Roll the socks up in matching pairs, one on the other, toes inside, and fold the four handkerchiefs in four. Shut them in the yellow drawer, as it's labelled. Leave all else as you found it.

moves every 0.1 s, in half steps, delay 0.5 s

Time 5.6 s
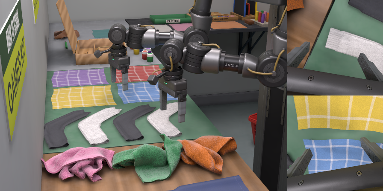C520 R476644682500600500456500590110e554595680 L525638587500600500457500590110e600593569

hold
E510495
E535483
E568466
E598451
E615442
E615442
E597452
E563469
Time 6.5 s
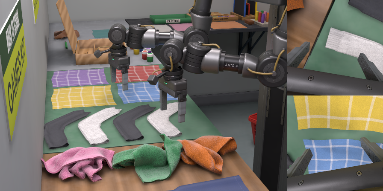C520 R476644682500600500456500590110e554595680 L525638587500600500457500590110e600593569

hold
hold
hold
hold
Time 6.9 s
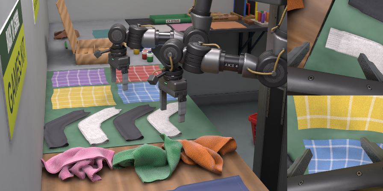C520 R476644682500600500456500590110e554595680 L525638587500600500457500590110e600593569

hold
hold
hold
E488496
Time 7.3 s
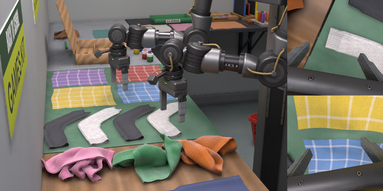C520 R477644682500600500456500590110e554595680 L525638587500600500457500590110e600593569

E464490
E431481
E399472
E374465
E360461
E358461
E368463
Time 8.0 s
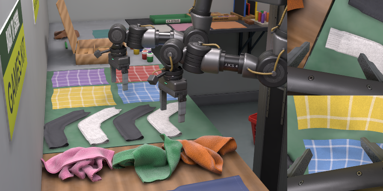C520 R477644682500600500456500590110e554595680 L525638587500600500457500590110e600593569

E389469
E420478
E454487
hold
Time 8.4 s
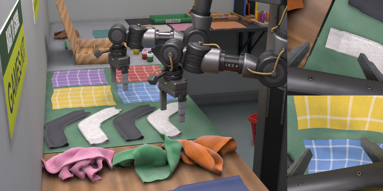C520 R476644682500600500456500590110e554595680 L525638587500600500457500590110e600593569

hold
hold
hold
hold
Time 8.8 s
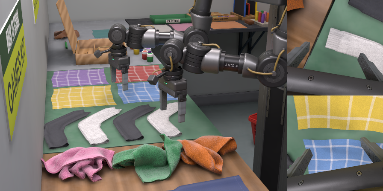C520 R477644682500600500456500590110e554595680 L525638587500600500457500590110e600593569

hold
E502501
E513502
E533503
E558505
E583507
E607509
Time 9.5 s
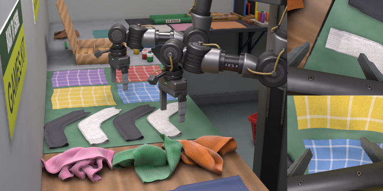C520 R477644682500600500456500590110e554595680 L525638587500600500457500590110e600593569

E628511
E646512
E660514
E671515
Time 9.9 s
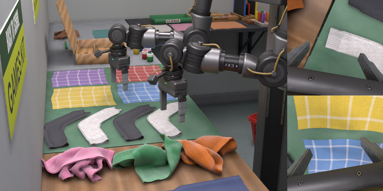C520 R477644682500600500456500590110e554595680 L525638587500600500457500590110e600593569

E677515
E677515
E672515
E664514
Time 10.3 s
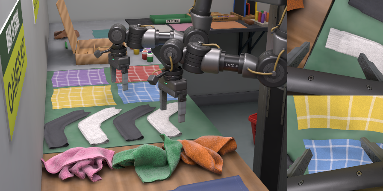C520 R477644682500600500456500590110e554595680 L525638587500600500457500590110e600593569

E652513
E635511
E615510
E591508
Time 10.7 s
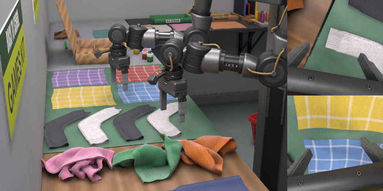C520 R476644682500600500456500590110e554595680 L525638587500600500457500590110e600593569

E565506
E538503
hold
hold
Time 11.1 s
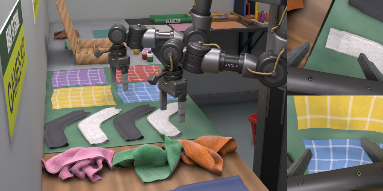C520 R477644682500600500456500590110e554595680 L525638587500600500457500590110e600593569

hold
hold
hold
hold
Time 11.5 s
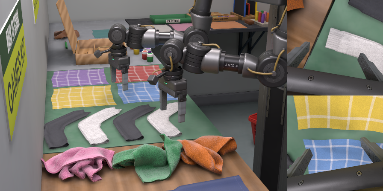C520 R477644682500600500456500590110e554595680 L525638587500600500457500590110e600593569

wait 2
Le496500488
hold
Le490498482
hold
Le488496486
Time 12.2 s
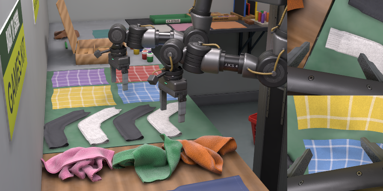C520 R477644682500600500456500590110e554595680 L525638587500600500457500590110e600593569

hold
hold
hold
hold
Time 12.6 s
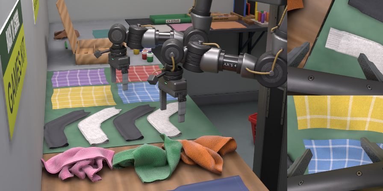C520 R476644682500600500456500590110e554595680 L525638587500600500456500590110e599592567

B502500492
B505500477
R500500502 B508500458
B511499446
R500502504 L498500504 B513499441
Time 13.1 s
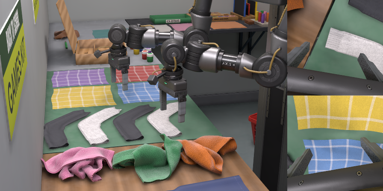C520 R476644682500600500456500590110e554595680 L525638587500600500456500590110e598592565

B512499445
B509500454
B506500470
R502496498
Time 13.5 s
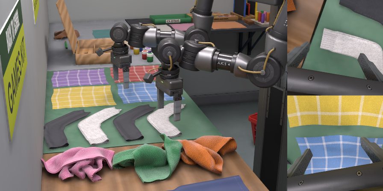C520 R479643690500600500462500593110e556595683 L521638592500600500462500593110e592592565

R499498496 L501500496
L501500496
hold
hold
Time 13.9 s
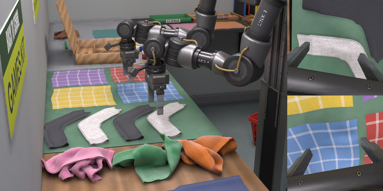C520 R487644711500600500479500598110e562595690 L511638608500600500479500598110e575592568

hold
hold
hold
E498501
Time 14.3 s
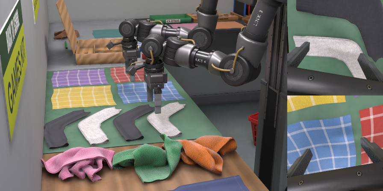C520 R487644712500600500480500598110e562595690 L511638608500600500480500598110e575592568

E482504
E455509
E422515
E391520
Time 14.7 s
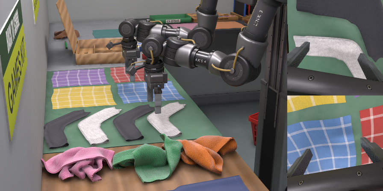C520 R487644712500600500480500598110e562595690 L511638608500600500480500598110e575592568

E368525
E356527
E355528
E366526
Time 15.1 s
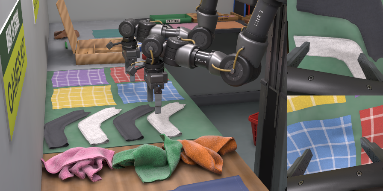C520 R487644712500600500480500598110e562595690 L511638608500600500480500598110e575592568

E389521
E420515
hold
hold
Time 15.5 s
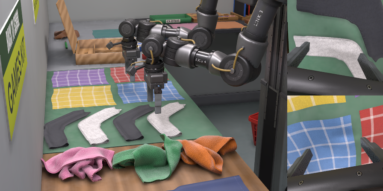C520 R487644712500600500480500598110e562595691 L511638608500600500480500598110e575592568

hold
hold
hold
hold
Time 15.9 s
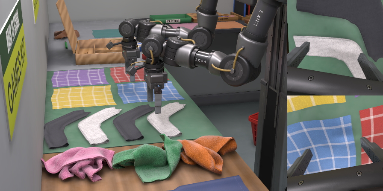C520 R487644712500600500480500598110e562595691 L511638608500600500480500598110e575592568

hold
R499500494500502500493 L496500497500500500493
R496500483500504500486 L489502492500500502486
R492500471500508500500 L480502487499498504500
R488500458500512500486 L472504482499498504484
R486500443500518500500 L463504476499496504500
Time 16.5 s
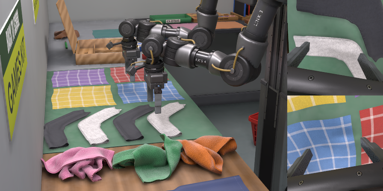C520 R487644712500600500480500598110e562595690 L511638608500600500480500598110e575592568

R483502433500520500494 L457506474497496506493
R479502422500522500500 L448506470497496508500
R478502416500524500493 L444508466499496508493
R475500407500528500500 L439506463499496508500
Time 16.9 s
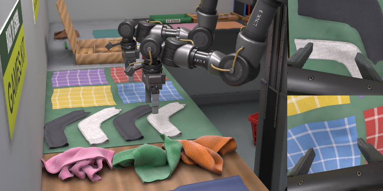C520 R486644708500600500484500599090e561595690 L508639606498600500479500598090e574592568

R473500403498528500493 L439508461497494510493
R474500401498528502500 L437508461497494510500
R474502399500530502494 L435508460499494510494
R474502399500530500500 L435508460499496510500
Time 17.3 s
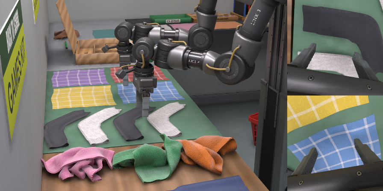C520 R482644693500600500499500600077e560595689 L498640601495600498477501597077e571591568

R473500403498528500493 L435508460497496510493
R475500406498528500500 L437508461497494510500
R477502410500526500493 L441508463497494510493
R479502418500524500500 L448506468499496508500
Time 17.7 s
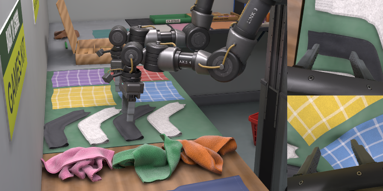C520 R477644674500600500519500598064e554594686 L486642593489599496473501596063e565588568

R482500427500522500493 L452504471499496508494
R485500437498518502500 L461504476
R487500450500514502494 L469504479497498506493
R491500464500510500500 L478502485
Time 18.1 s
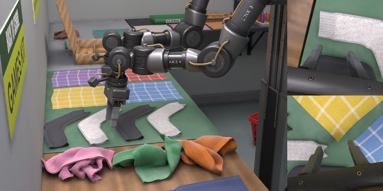C520 R471645652500600500541500591049e544590677 L471644584482598494469500595049e556584569

R495500479500506500500 L485502490
R497498490 L492500497
hold
R500500500
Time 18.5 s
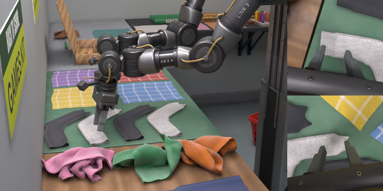C520 R468645640500600500552500586037e539587670 L463645579479597493468500595037e551581569

hold
hold
R502504500 L500504498
R506510503 L502510498
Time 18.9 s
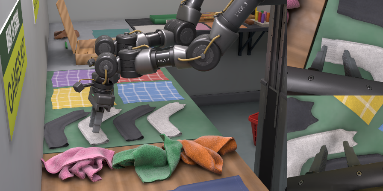C520 R467645636500600500555500584036e537586667 L461645577478597492467500594036e548579569

R509518505500502500500 L502516498
R511522508 L504520499
R513524508 L504522499
R513524506 L504522499
R511522506 L504520499
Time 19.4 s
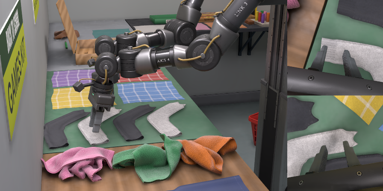C520 R467645636500600500555500584036e537586666 L461645577477597492467500594036e548579569

R508514503 L502514500
R502506502
R500502500
hold
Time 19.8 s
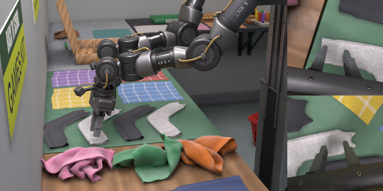C520 R469649637500600500556500583036e539587667 L461649577477597492467500594036e548579569

hold
hold
R500502500 L500502500
L500504500
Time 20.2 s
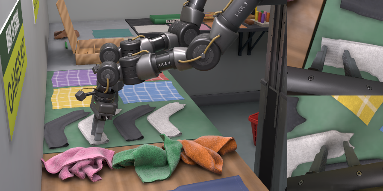C520 R471653638500600500556500583036e541587667 L462652577478597492467500594036e548579569

R500502500
hold
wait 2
R500502500
R500504500 L500504500
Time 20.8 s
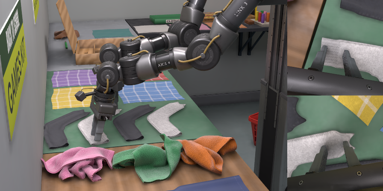C520 R471653638500600500556500583036e541587666 L462653577477597492467500594036e548579569

hold
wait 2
R500502500 L502500500
L502502498
R500502500
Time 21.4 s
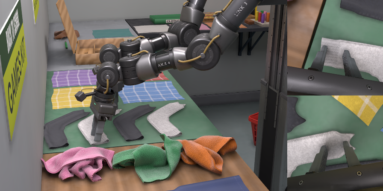C520 R471654638500600500556500583036e541587666 L462653577477597492467500594036e548579570

L500502500
hold
hold
hold
R502502500 L500502500
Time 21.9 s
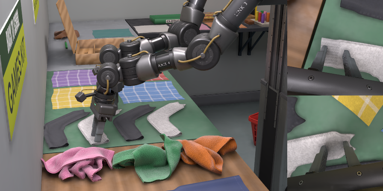C520 R471654638500600500556500583036e541587666 L462653577477597492467500594036e548579569

R502504500
L500502500
hold
hold
R500502500500500500493 L500502500500500500494
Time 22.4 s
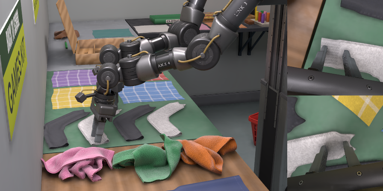C520 R471654638500600500556500583036e541587666 L462654577477597492467500594036e548579570

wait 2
R500502500
R500502500500500498496 L498502502500498500495
R498502498
R497502495500500500494 L497502504500500500494
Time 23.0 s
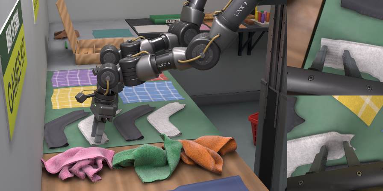C520 R471654638499600500556500583033e541587666 L462654577477597492467500594036e548579570

R497502495 L499502506
R497502495500500500495 L499502506500500500495
R497502493 L497502506
R497502493500500500495 L497502506500500500495
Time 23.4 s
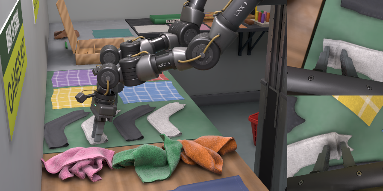C520 R471654638500600500556500583026e541587666 L462654577477597492467500594025e547579570

R497502493 L497502508
R497502495500500500497 L497502506500500500497
R497502495 L497502506
R497502495500500500503 L499502506500500500503
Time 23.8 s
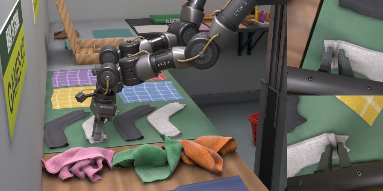C520 R470654637500600500556500583015e540587665 L462654578477597492467500594015e547578570

hold
hold
R498502500500500500495 L500502500500500500495
hold
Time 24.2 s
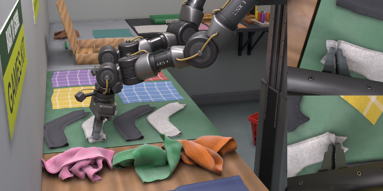C520 R470654636500600500556500583004e539586664 L461654579477597492467500594005e546577571

L498502502
R498502500
hold
hold
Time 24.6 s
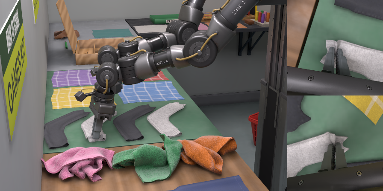C520 R469654635500600500556500583005e539586664 L461654580477597492467500594006e546577572

hold
hold
R498502500
hold
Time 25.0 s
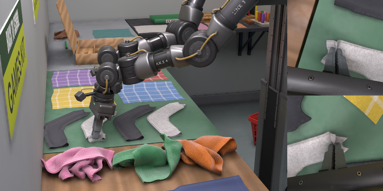C520 R469654635500600500556500583003e539586664 L461654580477597492466500594003e546577572

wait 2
R498498500 L500496500
R500492500 L500490500
R500482500 L500482500
R502472500 L502472500
R502464500 L504464501
R504458501 L504460501
R502454500 L502456500
R504454503 L502452500
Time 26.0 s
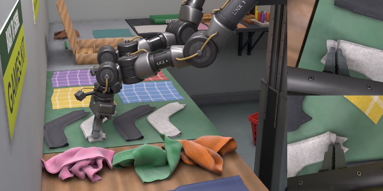C520 R469654635500600500556500583003e539586664 L461653580477597492466500594003e546578571

R504454503 L504452501
R504454501 L504454501
R504456501 L506456501
R506460501 L504460501
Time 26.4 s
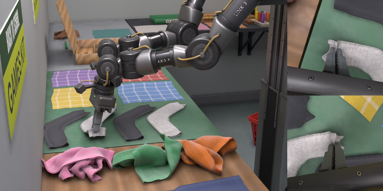C520 R469647635499600500556500583003e539586666 L461646580477597492467500594003e548579570

R506466501 L506468501
R508472501 L508474501
R518478505 L517480507
R531484510 L529484510
